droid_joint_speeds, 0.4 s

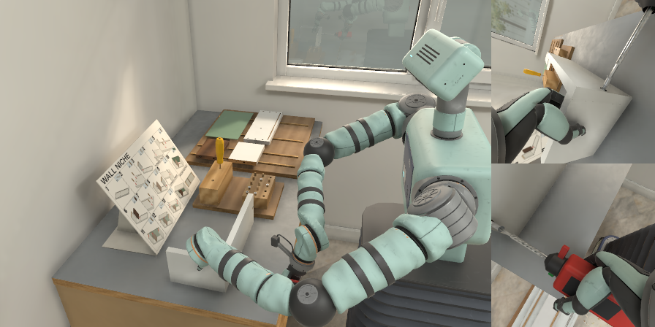R joints 84 -4 -91 76 81 -79 -125, 380 214 41, 37 69 -62, -6 -65 -76, 19, tips 13 7 104, 18 42 100, 4 35 91. L joints 55 45 -46 72 110 -64 -62, 599 181 86, 39 -1 -92, 3 100 0, 11, tips 11 -24 104, 20 -48 105, 5 -48 106. Torso joints 273. Base. Camera 268 936 912, 22 -82 -52, -97 -25 -2

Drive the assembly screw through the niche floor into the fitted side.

[0.00, 0.01, 0.00, 0.00, 0.00, 0.00, -0.01, 0.95, 0.000, 0.000, 0.000, 0.000, 0.000, 0.000, 0.000, 0.000, 0.000, 0.00, 0.00, 0.00, 0.00, 0.00, 0.00, 0.00, 1.00, 0.000, 0.000, 0.000, 0.000, 0.000, 0.000, 0.000, 0.000, 0.000, 0.000, 0.000, 0.000, 0.000]
